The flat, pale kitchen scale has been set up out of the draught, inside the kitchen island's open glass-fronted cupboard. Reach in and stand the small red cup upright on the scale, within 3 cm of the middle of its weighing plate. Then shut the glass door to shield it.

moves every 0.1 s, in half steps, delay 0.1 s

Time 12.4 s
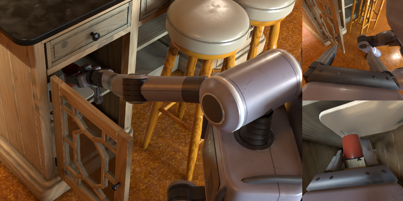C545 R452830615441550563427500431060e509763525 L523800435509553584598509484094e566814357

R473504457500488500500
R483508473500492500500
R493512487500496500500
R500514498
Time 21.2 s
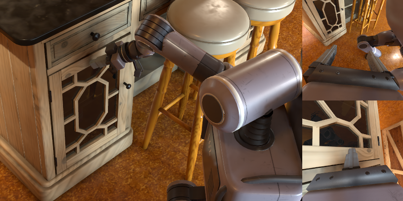C545 R471793587419556518486511402000e518711527 L523800435509553584598509484094e566814357

R495500505503502503500e492514492
R495502505503500503500e488518486
R495500503502500501500e488516486
hold
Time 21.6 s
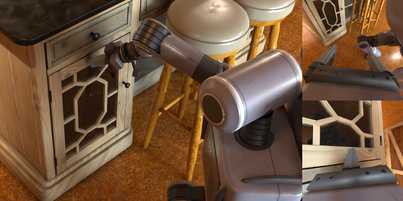C545 R470793589418553520485513402000e517714525 L523800435509553584598509484094e566814357

hold
hold
hold
R503500497
R514498488
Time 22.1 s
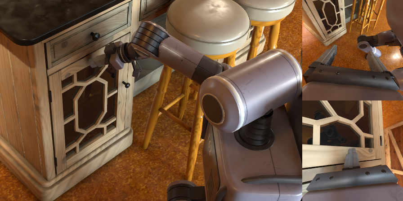C545 R470793589418553520485514402000e516715524 L523800435509553584598509484094e566814357

R527498477
R539496468
R551494458
R560490452501500498540e500496451
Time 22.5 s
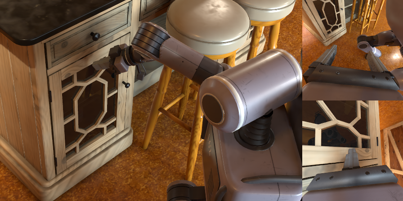C545 R475792584418553520485514402000e516713521 L523800435509553584598509484094e566814357

R563490454501500496540e500498451
R557490457500500498540
R542492469498500500540
R524496482500500498540
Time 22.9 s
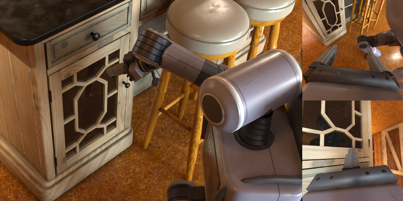C545 R488790574419554521484514402000e517711512 L523800435509553584598509484094e566814357

R511498493500500498540
R503500497500500500540
R500502500500500500533
hold
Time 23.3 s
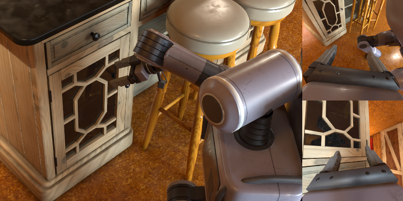C545 R491789572419555521484514402080e517710510 L523800435509553584598509484094e566814357

hold
hold
hold
hold
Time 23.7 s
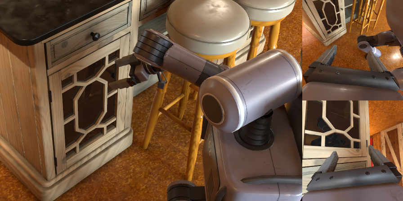C545 R491790572419555521484514402094e517711510 L523800435509553584598509484094e566814357

hold
hold
hold
hold
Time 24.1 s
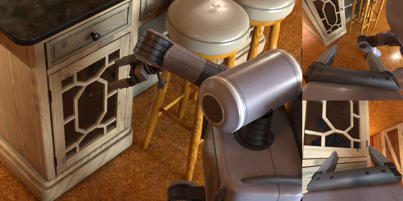C545 R491790572419555521484514402094e517711510 L523800435509553584598509484094e566814357

done
